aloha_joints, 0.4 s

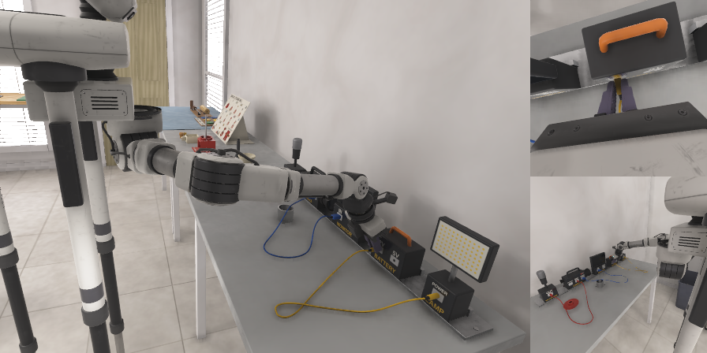R joints 73 97 -102 90 -94 49 20, 843 -272 61, 51 0 -86, 1 -100 1, 11. Torso joints 687. Base. Camera 250 -881 540, 35 87 -35, 93 -35 7
[1.270, 1.684, -1.774, 1.564, -1.641, 0.860, 0.348, 0.10, 0.687, 0.000, 0.000, 0.000]

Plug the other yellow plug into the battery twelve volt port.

[1.273, 1.685, -1.774, 1.569, -1.642, 0.859, 0.350, 0.57, 0.687, 0.000, 0.000, 0.000]
